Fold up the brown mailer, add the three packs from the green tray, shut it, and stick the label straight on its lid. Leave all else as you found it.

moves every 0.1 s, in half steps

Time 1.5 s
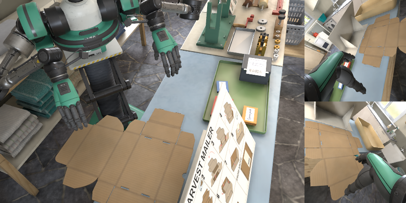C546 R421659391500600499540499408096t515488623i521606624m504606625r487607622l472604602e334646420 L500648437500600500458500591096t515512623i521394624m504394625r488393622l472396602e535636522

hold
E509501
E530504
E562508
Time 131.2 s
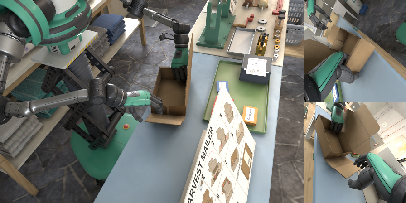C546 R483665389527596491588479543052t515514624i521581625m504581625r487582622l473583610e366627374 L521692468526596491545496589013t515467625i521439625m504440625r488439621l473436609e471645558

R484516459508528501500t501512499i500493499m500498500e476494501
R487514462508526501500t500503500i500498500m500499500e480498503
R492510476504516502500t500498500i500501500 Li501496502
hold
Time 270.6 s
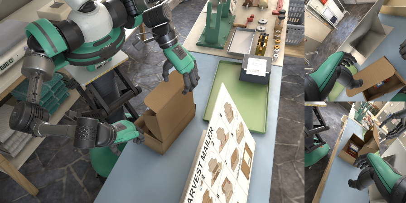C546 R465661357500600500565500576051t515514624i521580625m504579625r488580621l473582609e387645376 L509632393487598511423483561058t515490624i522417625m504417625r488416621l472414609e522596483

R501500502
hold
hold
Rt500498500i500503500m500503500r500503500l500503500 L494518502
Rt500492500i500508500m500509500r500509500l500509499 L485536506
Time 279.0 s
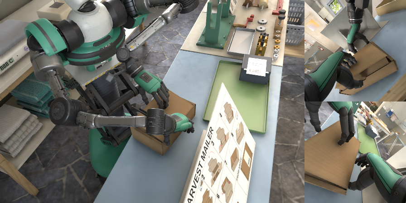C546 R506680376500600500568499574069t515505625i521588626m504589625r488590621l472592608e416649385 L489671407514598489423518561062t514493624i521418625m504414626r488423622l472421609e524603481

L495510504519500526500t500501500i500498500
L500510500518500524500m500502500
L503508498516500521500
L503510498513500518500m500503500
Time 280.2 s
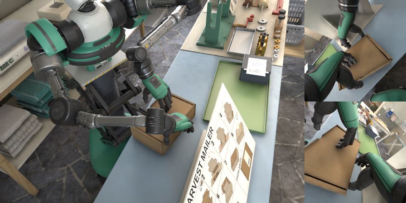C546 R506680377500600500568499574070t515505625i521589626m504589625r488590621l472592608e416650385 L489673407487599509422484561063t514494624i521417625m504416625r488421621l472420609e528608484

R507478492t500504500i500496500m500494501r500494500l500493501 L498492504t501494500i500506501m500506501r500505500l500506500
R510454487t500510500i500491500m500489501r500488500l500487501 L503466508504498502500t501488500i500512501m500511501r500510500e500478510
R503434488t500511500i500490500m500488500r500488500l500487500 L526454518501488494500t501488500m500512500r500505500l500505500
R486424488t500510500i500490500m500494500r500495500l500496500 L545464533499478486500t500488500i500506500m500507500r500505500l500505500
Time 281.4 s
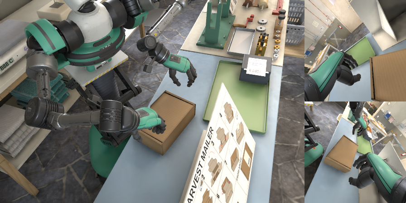C546 R482654362501600500568499574039t515521624i521574626m504574626r488575621l473577609e402641377 L519664427517598505403516520025t515473624i521433625m504432625r488431622l472429609e532600499

L563498540496472478500e496478515
L564498542496470478500e497482512
L563496540496472478500e500490513
L562498539497472477500e503498510
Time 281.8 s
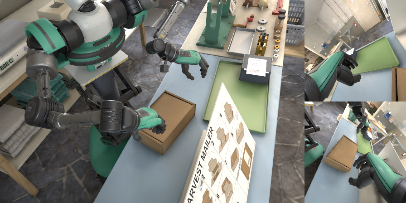C546 R482654361501600500568499574040t515520625i521574626m504574625r488575621l473577609e402640377 L535663437533594507406534496028t515475624i521432626m504432626r488431622l472429609e532597503

L562498536497472477500e504502509
L564498532496472478500
L565498526496472478500
L564500519496472478500
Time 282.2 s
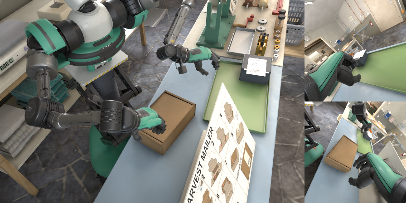C546 R482654361500600500568499574040t515520625i521574626m504574625r488575621l473577609e402640377 L550662444546588513416548475028t515475624i521432626m504432626r488431622l472429609e533598504

L566504508496472478500
L568506501496472478500e494510469
L569506495496472478500e491510462
L568504491496472478500e488514454
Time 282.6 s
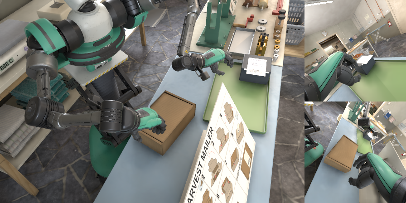C546 R482654361500600500568499574040t515520625i521574626m504574625r488575621l473577609e402640377 L566663444556580521432559457028t515475624i521432626m504432626r488431622l472429609e532601498

L568504491496472478500e488520451
L570508490496472478500e487532450
L570506487496472478500e485538451
L570508487496474478500
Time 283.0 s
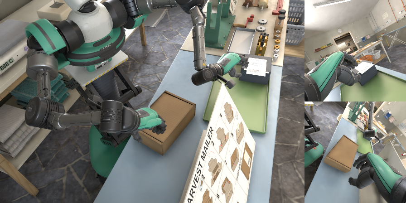C546 R482654361500600500568499574040t515520625i521574626m504574625r488575621l473577609e402640377 L581664442563571532454567442028t515475624i521432626m504432626r488431622l472429609e529608487

L572506488495474476500
L567512489496474478500
L546530485497482482500e469584453
L524546485497492490500e474584462
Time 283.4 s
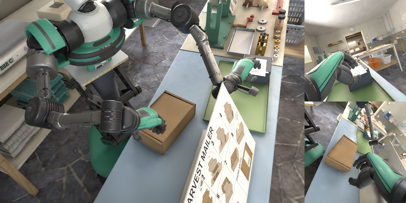C546 R482654361500600500568499574040t515520625i521574626m504574625r488575621l473577609e402640377 L593669440566563542474571434028t515475624i521432626m504432626r488431622l472429609e524623476

L508534491499496496500e481554482
Le494520495
L500500500
hold
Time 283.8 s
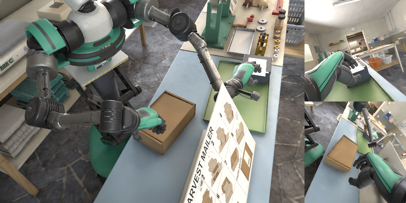C546 R482654361500600500568499574040t515520625i521574626m504574625r488575621l473577609e402640377 L594671439566562542476571434028t515475624i521432626m504432626r488431622l472429609e521630473

hold
hold
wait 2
L497498500
hold
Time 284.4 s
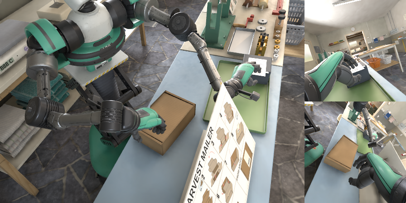C546 R482654361500600500568499574040t515520625i521574626m504574625r488575621l473577609e402640377 L594671439566562542476571434028t515475624i521432626m504432626r488431622l472429609e521630473

hold
hold
L502508516
L505516529e524502532
L508514534
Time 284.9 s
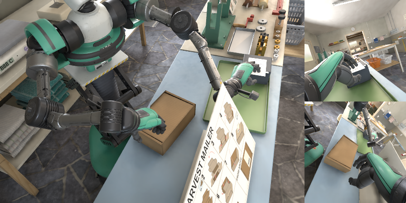C546 R482654361500600500568499574040t515520625i521574626m504574625r488575621l473577609e402640377 L594673442566562542476571434028t515475624i521432626m504432626r488431622l472429609e524630476

L509508531
L507502525
L506498521
L505496514
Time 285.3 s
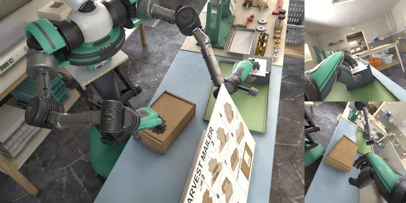C546 R482654361500600500568499574040t515520625i521574626m504574625r488575621l473577609e402640377 L596674447566562542476571434028t515475624i521432626m504432626r488431622l472429609e528629482

hold
hold
hold
Lt500494500i500506500m500506500r500505500l500505500
hold
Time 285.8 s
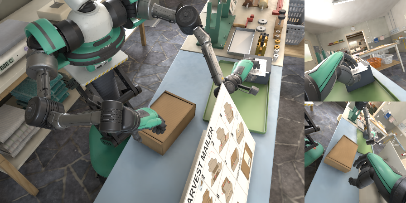C546 R482654361500600500568499574040t515520625i521574626m504574625r488575621l473577609e402640377 L596674448566562542476571434026t515474624i521433626m504433626r488432622l472430609e528629482

L498500501i500506500m500506500r500505500l500505500
Lt500496500i500506500m500506500r500505500l500505500
Lt500496500i500506500m500506500r500505500l500505500
Lt500496500i500506500m500506500r499500500l500505500
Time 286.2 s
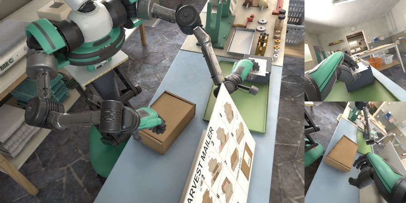C546 R482654361500600500568499574040t515520625i521574626m504574625r488575621l473577609e402640377 L596674448566562542476571434013t515468625i521441626m504440626r488438622l472437609e528628482

Lt500500499i500506500m500501499r500499499l500505500
Lt500501500i500506500l500505500
Lt500496499i500502499m500505498r500501500l501508500
Lt501491498i500503498m500506498r500501500
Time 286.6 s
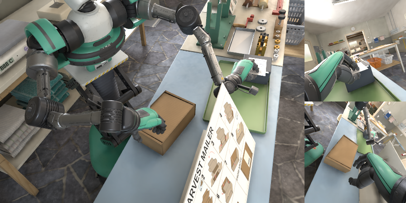C546 R482654361500600500568499574040t515520625i521574626m504574625r488575621l473577609e402640377 L596674448566562542476571434008t515467624i521448625m504440626r487437621l472444610e528628482

L500500500l501502500
Ll500502499
hold
Lt500495499m501506498
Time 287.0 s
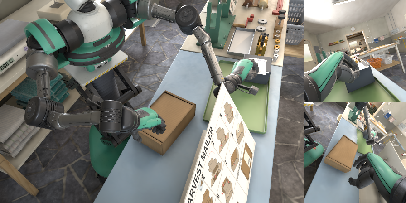C546 R482654361500600500568499574040t515520625i521574626m504574625r488575621l473577609e402640377 L596673448566562542476571434004t516463623i521448625m504440626r487438621l473446609e528628482

Lt500494498i500502499
L501498502t500493498i500503499m500507498r500501500
L502486506t500492497e502478503
L504472509t500492497i500505498e505464506
